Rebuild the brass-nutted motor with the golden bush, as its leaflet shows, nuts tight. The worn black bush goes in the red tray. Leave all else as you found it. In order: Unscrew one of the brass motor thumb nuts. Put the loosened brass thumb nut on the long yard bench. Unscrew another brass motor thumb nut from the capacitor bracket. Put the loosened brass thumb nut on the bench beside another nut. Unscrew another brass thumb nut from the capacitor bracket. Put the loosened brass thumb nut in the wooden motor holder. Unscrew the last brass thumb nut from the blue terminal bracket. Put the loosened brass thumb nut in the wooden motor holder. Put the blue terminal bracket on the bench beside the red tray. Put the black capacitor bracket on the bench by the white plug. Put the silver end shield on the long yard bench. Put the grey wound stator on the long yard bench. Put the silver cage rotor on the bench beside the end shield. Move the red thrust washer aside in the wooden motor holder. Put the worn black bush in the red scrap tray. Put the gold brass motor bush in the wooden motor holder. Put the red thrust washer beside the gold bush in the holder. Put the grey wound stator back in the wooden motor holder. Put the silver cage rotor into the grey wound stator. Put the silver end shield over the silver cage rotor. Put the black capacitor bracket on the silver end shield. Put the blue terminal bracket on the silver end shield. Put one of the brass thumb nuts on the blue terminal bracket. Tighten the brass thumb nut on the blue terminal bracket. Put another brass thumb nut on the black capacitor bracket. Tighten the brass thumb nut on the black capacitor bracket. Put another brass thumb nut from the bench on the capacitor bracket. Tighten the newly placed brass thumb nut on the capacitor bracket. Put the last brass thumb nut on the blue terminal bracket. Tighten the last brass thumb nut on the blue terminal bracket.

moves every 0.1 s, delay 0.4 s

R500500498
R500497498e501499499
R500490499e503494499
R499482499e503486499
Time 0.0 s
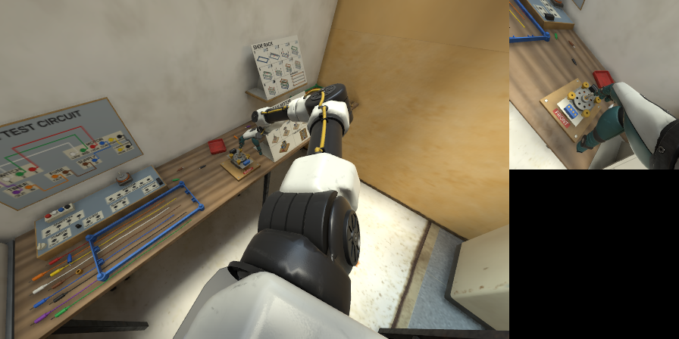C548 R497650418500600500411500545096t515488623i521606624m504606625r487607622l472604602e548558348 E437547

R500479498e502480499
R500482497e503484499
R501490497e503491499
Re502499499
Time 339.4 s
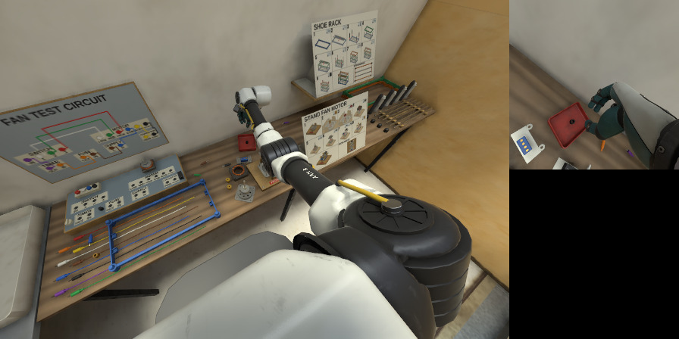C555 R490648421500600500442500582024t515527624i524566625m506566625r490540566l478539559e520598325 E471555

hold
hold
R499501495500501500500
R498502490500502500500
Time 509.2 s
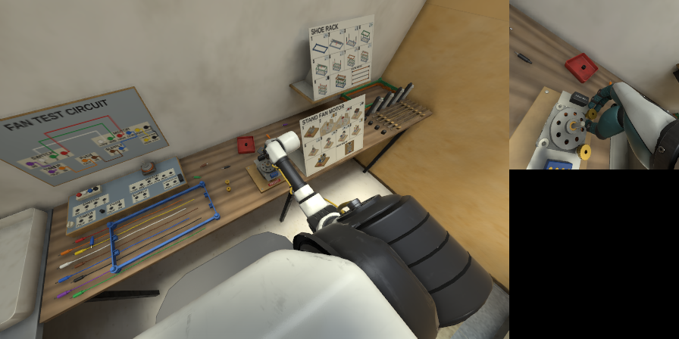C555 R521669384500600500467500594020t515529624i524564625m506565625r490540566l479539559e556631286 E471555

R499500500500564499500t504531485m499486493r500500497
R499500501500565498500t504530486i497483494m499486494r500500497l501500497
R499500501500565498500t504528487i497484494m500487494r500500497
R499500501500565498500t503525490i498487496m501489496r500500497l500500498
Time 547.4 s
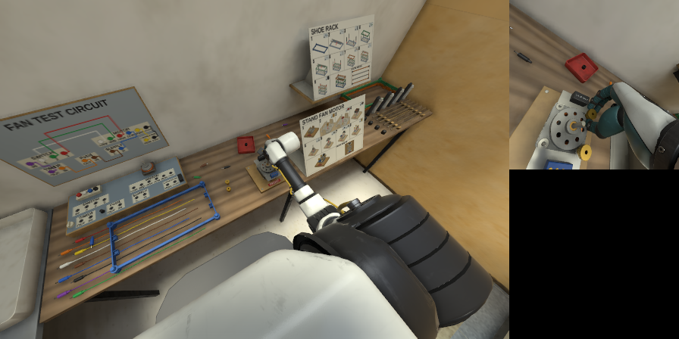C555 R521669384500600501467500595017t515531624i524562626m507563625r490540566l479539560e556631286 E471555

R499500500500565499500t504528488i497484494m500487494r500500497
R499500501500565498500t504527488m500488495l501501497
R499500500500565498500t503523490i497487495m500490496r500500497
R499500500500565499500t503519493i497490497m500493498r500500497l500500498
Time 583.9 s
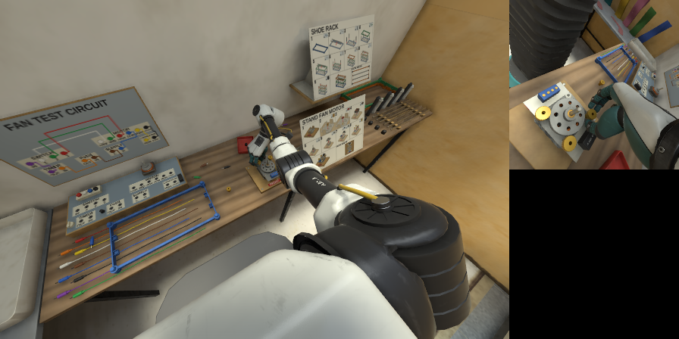C555 R507669376500600500433500426023t515528624i524566625m506566625r490541562l479539557e531607320 E471555

R500501499500536499500t503527489i498487495m499487494r500500498l501500497
R500501498500547500500t505534484i497483493m499484492r500500497
R500500498500553500500t504529487i497485494m499487493l501500497
R499500498500556500500t504527489m500487494r500500497
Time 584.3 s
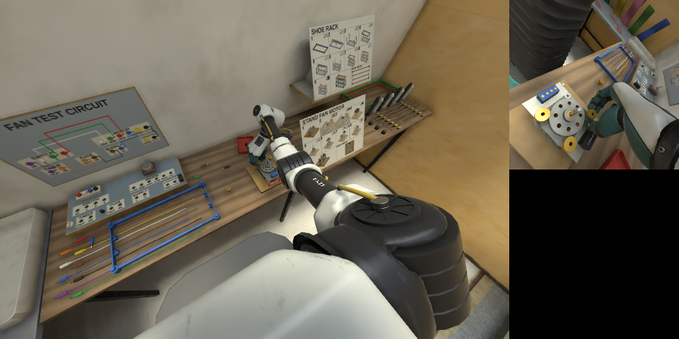C555 R507669376500600500429500429016t515531624i524562625m506563625r490540565l478539560e532608320 E471555

R499500498501558500500t503523490i498487495m501489495r500500497l500500498
R498500498501559500500t503518494i499490497m501492497l500500498
R498500498501559501500t502513496i499493498m500494498r500500497l500500498
R498501498501557501500t502509497i498495498m500495498l500501498
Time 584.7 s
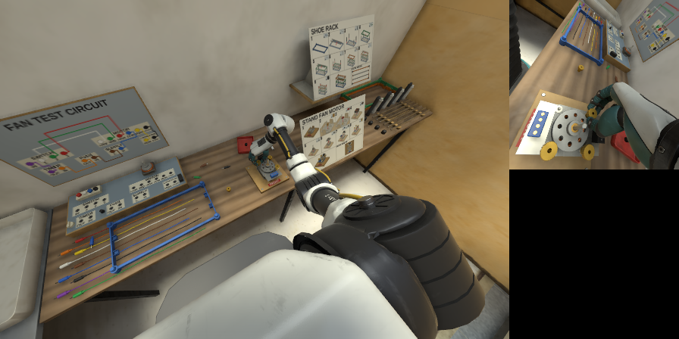C555 R507669376501600499401501486011t515535623i524561625m505560624r490540563l479539556e547620308 E471555

R498500498501542500500t502506498i499497499m500497499r500501497l500501498
R498500499501522499500t502504499i499498499m500498499
Rt503506499i499496499m500496498l500501499
Rt503512497i498493498m500493497r499502500
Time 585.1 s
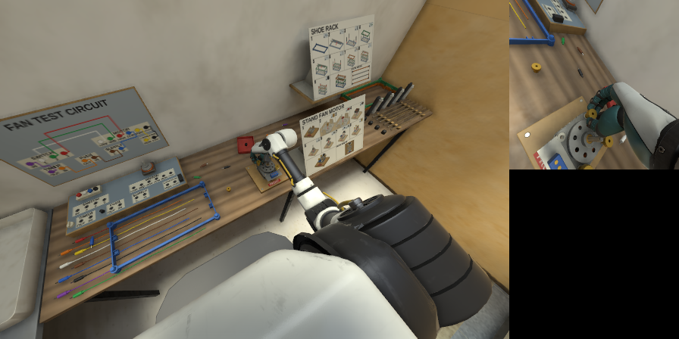C555 R507669376500600499421500561012t514534624i524561625m506561625r490540559l479539554e555629291 E471555

Rt504516495i498492498m500492497r499502499l500501499
Rt503509497i499494498m500495498l500501499
Rt502506498i500496499m500497499
Rt500502500i500499500m500499500r500499500l500500501
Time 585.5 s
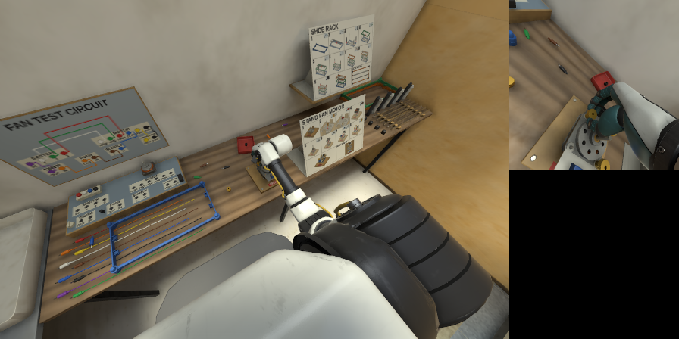C555 R507669376500600500442500581014t514533624i524562625m506561625r490541557l479541552e549633283 E471555

R499501499500494500500t500499500i500502500m500501500r500499501l500499501
R499501499500476500500t500497500i500504500m500504500
R500501499500457500500i500503500
R500501500500446500500i500501500
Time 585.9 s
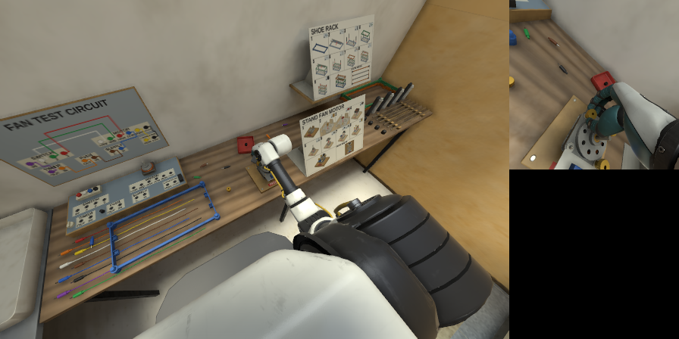C555 R507669376500600500441500581014t514533624i524562625m506561625r490542556l478542551e549633283 E471555

R501500501500442501500t500499500r500500501l501500501
R500500501499442501500t500498500i500501500m500501500r500499504l501498503
R500499501499441501500
R499499500499443500500r500499504l501498503
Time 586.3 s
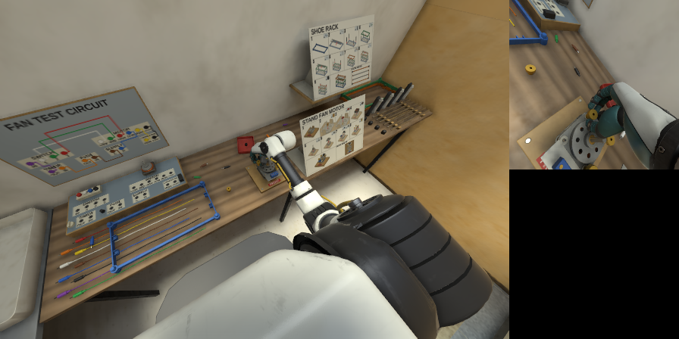C555 R507669376501600500415501553020t514530624i524565625m506565625r490541557l478541552e554630289 E471555

R498499499500448500500t501499500r500500504l500500502
R499500499500452500500
R499500499499464500500r500500502l500500502
R499499498499481500500r500500502
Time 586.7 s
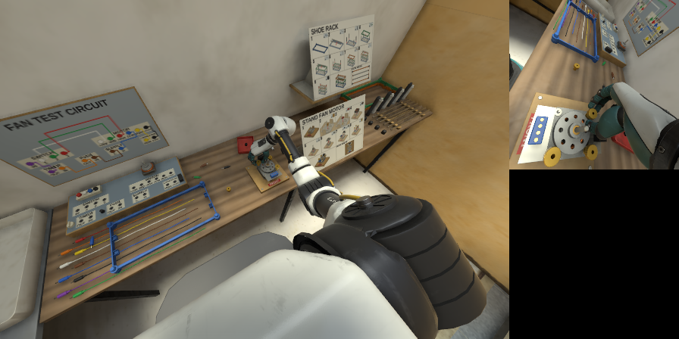C555 R507669376500600500403500476023t514528624i524566625m506566625r490540561l478539555e549621306 E471555

R500500498l501500502
R501500498500499499500
R500500499l500500501
Rl500500501
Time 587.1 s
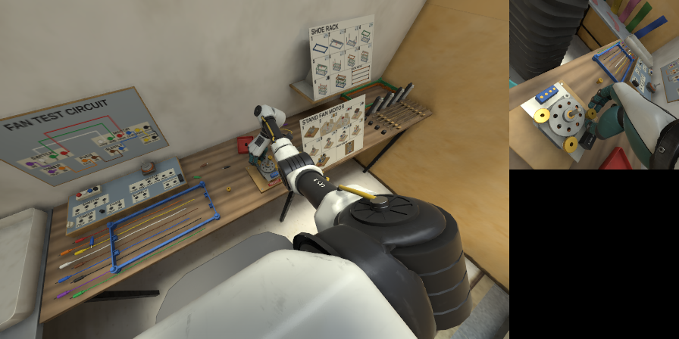C555 R507669376499600500431499428023t515527624i524566625m506566625r490540564l478539557e533609319 E471555

R499501499
Rt500503500i500496500m500496500
R500501499500501500500
R500501499500506500500i500496500
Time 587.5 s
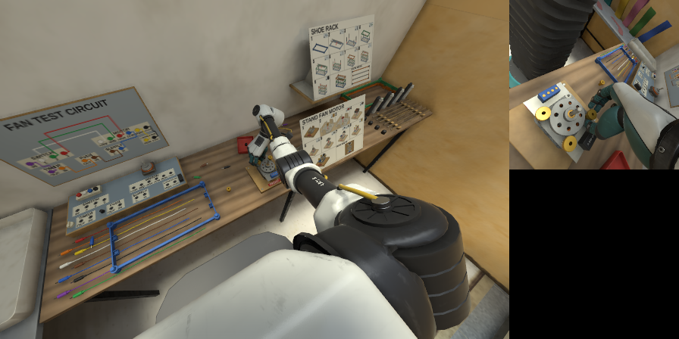C555 R507669376500600500433500426023t515528624i524566625m506566625r490540566l479539559e531607320 E471555

R500501499500521500500t500499500i499500500m501500500
R500500499500537500500t502518494i498491497m500491496r500500499l500501499
R500500498500547500500t504534485i497483493m499484492r500500497l501500497
R500500498501553500500t505539480i497479491m499480490l501501497
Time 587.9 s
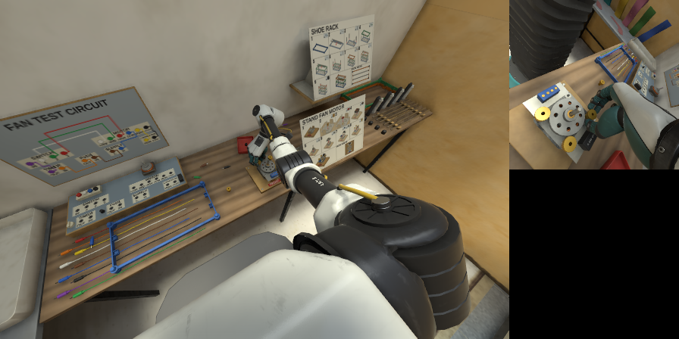C555 R507669376500600500432500427018t515530624i524563625m506563625r490540566l479539559e531607320 E471555

R499500498501556500500t505534483i497480492m499483491r500500497
R499500498500558500500t504532485i497481493m498483492r500500497l501501498
R499500497500559500500t505528488i497485495m497486494l500500498
R498500499501558500500t504520492i498489496m500490496r500500497l500500498
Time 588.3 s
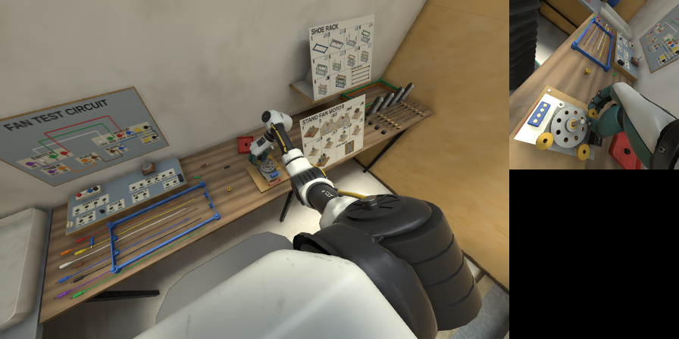C555 R507669376501600500405501470012t515534623i523562625m506561624r490540564l479539557e543617312 E471555

R498500499501556500500t503513496i498493498m501493498l500500498
R498500499501541500500t502508498i499495498m500495498r500501497l500501498
R499500499501520500500t501504499i499497499m501497499l500501498
Rt502502499i499498499m501498499r500501498
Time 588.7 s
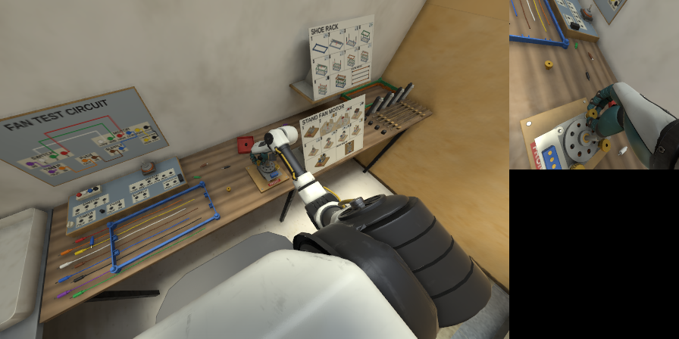C555 R507669376501600499416501555011t515534623i524561625m506561625r490540560l479540554e554629290 E471555

Rr500501499l500501499
hold
Rt501503499i499498499
Rt500501500i500499500m500499500l500499500
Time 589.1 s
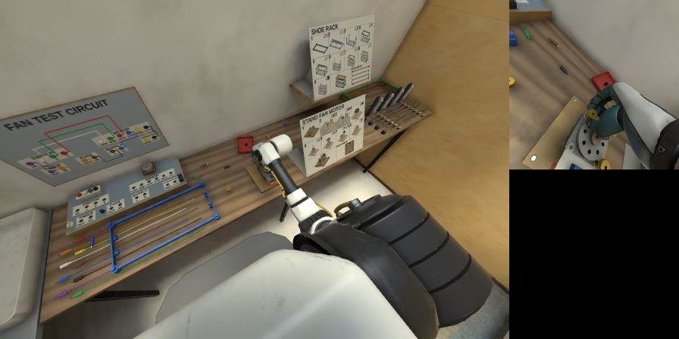C555 R507669376499600500442500581014t515533624i524561625m506562625r490541558l478541552e550633283 E471555

R499500499500493500500t500499500i500501500m500502500r500499500
R499501499500473500500t500497500i500503500m500503500
R500501500500455500500m500503500
R500500500500445500500
R500500500500443500500m500502500r500500501l500500501
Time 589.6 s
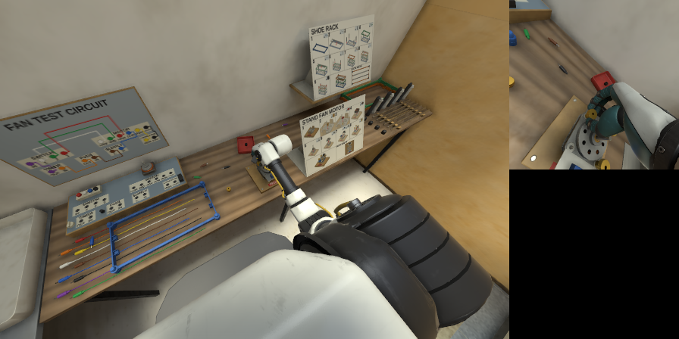C555 R507669376500600500441500581016t515532623i524562625m506562625r490542557l478541552e550633283 E471555

R499500500500441501500t500499501i500501500m500501500r500500503l500500503
R500500501500441501500r500500504
R499499501499443501500r500500504l500500503
R498499500499448501500t500499500r500500504l500500503
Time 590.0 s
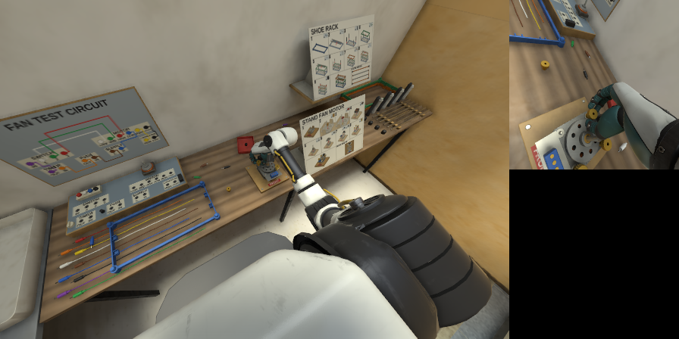C555 R507669376501600500403501524021t515529623i524565625m506566625r490541557l478540552e554626297 E471555

R498499499499453500500r500500504l500500502
R499499498500466500500r500500502l501500502
R499499498500483499500r500500502l501499503
hold
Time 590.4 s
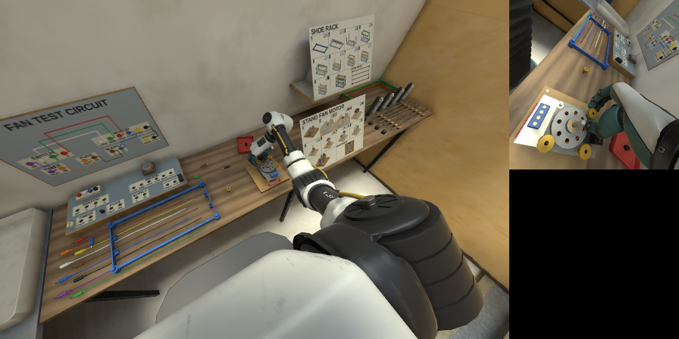C555 R507669376500600501410500457023t515528624i524566625m506566625r490540562l478540555e545618310 E471555

hold
hold
Rt500504500i500496500m500495500
R499501499500504500500
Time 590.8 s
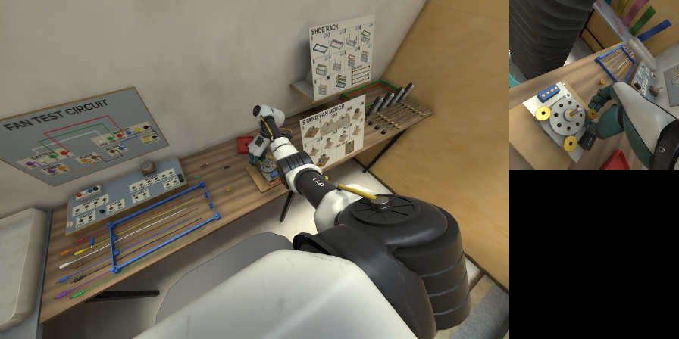C555 R507669376500600500432500426024t515527624i524566625m506566625r490540565l479540559e532608320 E471555

R500501499500519500500t500501500i500501500m500499500
R501501499500536500500t501512497i499495499m500494498r500500499l500500499
R501501498500547500500t503523492i498489497m499489495r500500497l500500497
R500500498500553500500t504533485i497482494m499483492l501500497
R499500498500557500500t504530486r500500497
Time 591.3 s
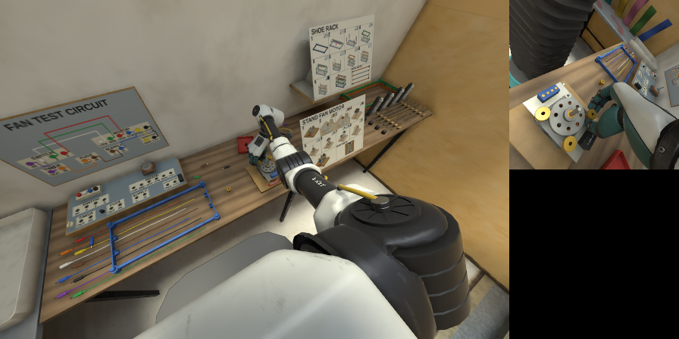C555 R507669376500600500429500429017t515530624i524563625m506562626r490540566l479539559e534610318 E471555

R499500498501559501500t504526489i498485495m499486494r500500497l501501498
R498500498501559501500t503520492i498488496m499489495l500500498
R498500498501558501500t502516495i499491497m500492497r500500497l500500498
R498500498501557500500t501511497i499494498m501494498r499500497l500500498
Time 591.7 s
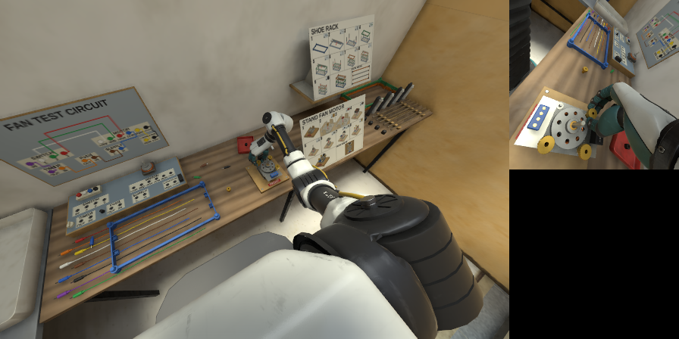C555 R507669376501600500403501476012t515534623i524563625m506561625r491540563l479539557e547619308 E471555

R498500499501543500500t501507498i499495499m501496499l500501498
R498500499501523500500t501505499i499496499m500497499r500501498l500501498
Rt502504499i499498499m500497498
Rt503503499m500498498r500502500
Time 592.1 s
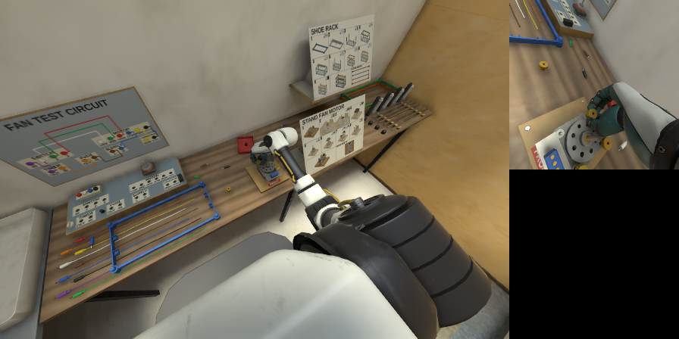C555 R507669376500600499415501553012t515534623i524562625m505561625r491540560l479540555e555629291 E471555

Rt503502499i499499499m500498499r500501501l500500501
R499500499t502501500i500499500m500499500
R499500499500499500500t500501500i500499500r500499500
R499500499500494500500t499499500i500501500m500501500r500499499l500500499
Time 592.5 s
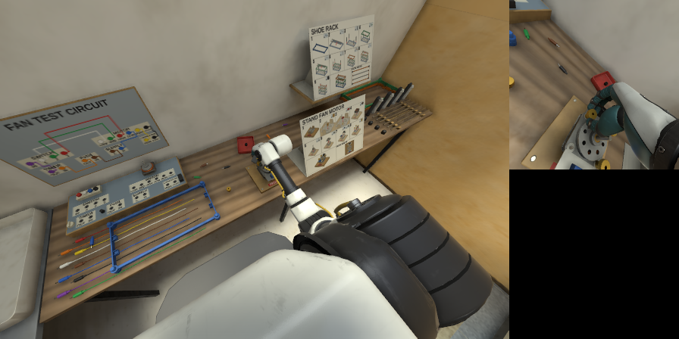C555 R507669376500600500442500581014t514532624i524562625m506562626r490541557l479541552e550633283 E471555

R500501499500476500500t499497500i500503500m500503500
R500501499500457500500i500504500m500504500
R500500500500446500500i500502500
R500500501500442500500t500499500
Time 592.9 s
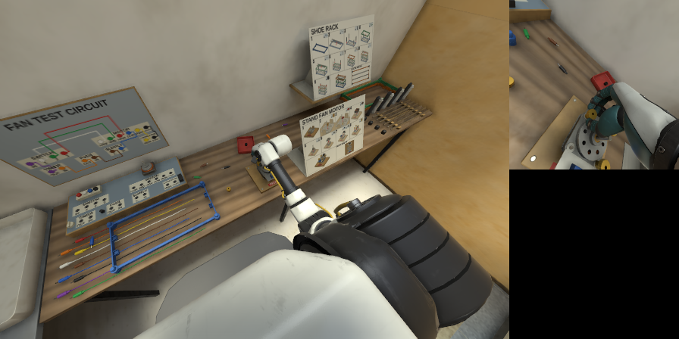C555 R507669376500600500441500581016t514531624i524563625m506562626r490542558l478541553e549633283 E471555

R499499501500441501500t501499500r500500502l501499502
R499499501499441501500l501498503
R499499500499443501500
R499499499499448501500r500500502l501499503
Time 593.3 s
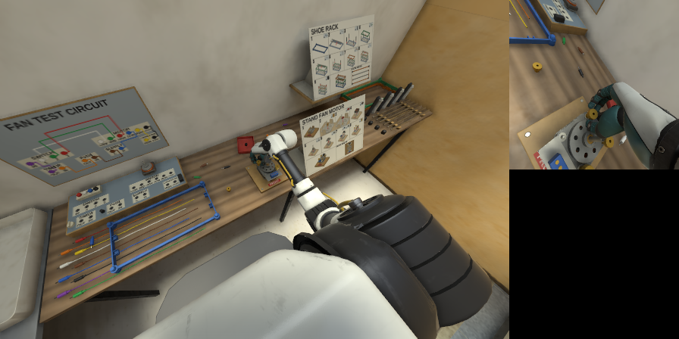C555 R507669376501600500410501545022t513529624i524566625m506566626r490541557l478541552e555628292 E471555

R499500499500452500500l500500502
R499500499500464500500r500500502l500500502
R498499498500481499500r500500502l500500502
hold
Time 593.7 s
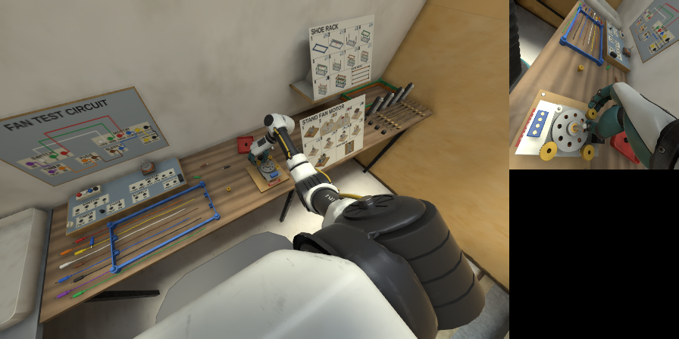C555 R507669376500600500406500467023t514528624i524566625m506566626r490541559l479539554e545618310 E471555

Rr499500502l500500502
Rr499500502
Rr500500502
Rt501501500m500498499r500500502l500501501
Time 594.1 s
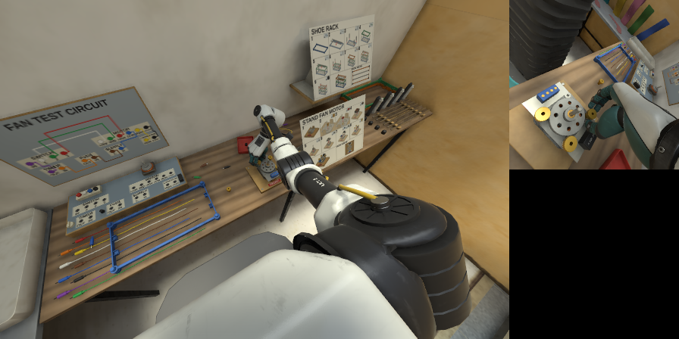C555 R507669376499600500432500427023t514528624i524566625m506566626r491541562l479539557e532608320 E471555

Rt501504500i500496500m500495499
R500501499500501500500m500496500
R500501500500513500500t500501500i499500500m500500501
R500501499500530500500t501514496i499494498m500494498r500500499l501500499
R500501498500542500500t503526490i498488496m499488494r500500497l501500497
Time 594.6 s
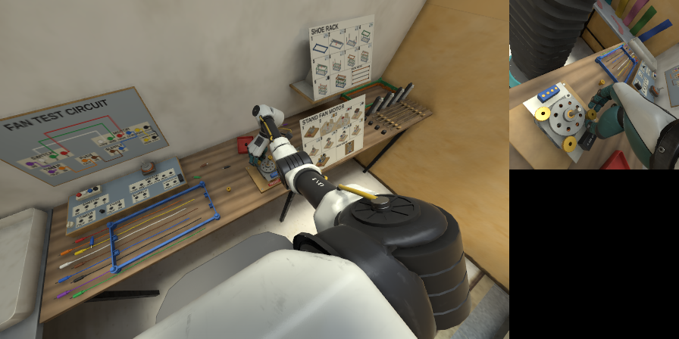C555 R507669376500600500432500426023t515528624i524566625m506566625r490541565l478539559e532608320 E471555

R500500498500550500500t504529487i498485495m499486493
R500500498500556500500t505530486i498485494m499486493r500500497l501500497
R499500497500558501500t505528488i498484495r500500497l501500498
R498500497501559501500t505526489i498485495m500487494l501500498
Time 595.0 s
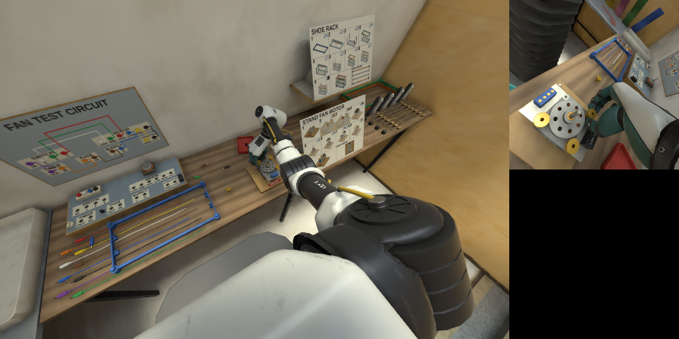C555 R507669376501600500420501440016t515532624i523564625m506562625r490541565l478539559e537612317 E471555

R498500498501559500500t505522491i497488496m500489495r500500497l500500498
R498500498501558500500t505517494i498491497m500492497l500500498
R498500498501550500500t505511496i498494498m499495498r500501497l500500498
R498500498501530500500t504508498i499496499m499496499l500501498
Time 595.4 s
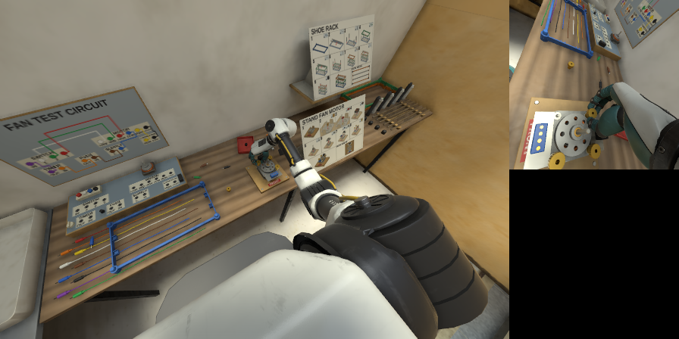C555 R507669376501600499400501508012t513535623i524562625m506561624r490541562l479539556e553624301 E471555

R498500499501512500500t504506499i499496499m499497499r500501498
Rt504508498m500496498r500501498l500501499
Rt504511497i499494498m500495498l500501499
Rt504510497i499495498m500496498
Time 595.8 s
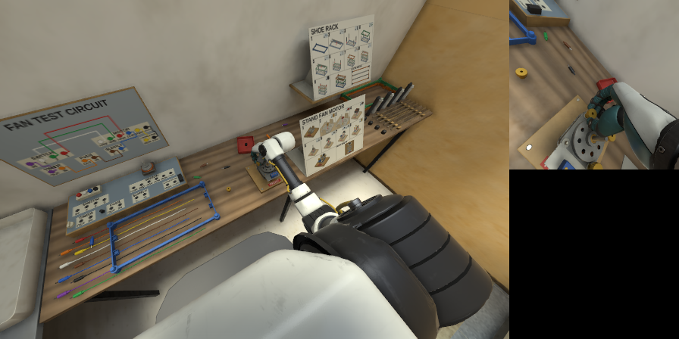C555 R507669376500600499433500574013t514534623i524562625m507561625r490541559l479540553e552632285 E471555

Rt502504499i500498499m500498499
R499500499500499500500t500499500i500501500m500501500r500500501l500499501
R499500499500484500500t500497500i500503500m500503500
R499501499500463499500t500496500i500503500m500504500
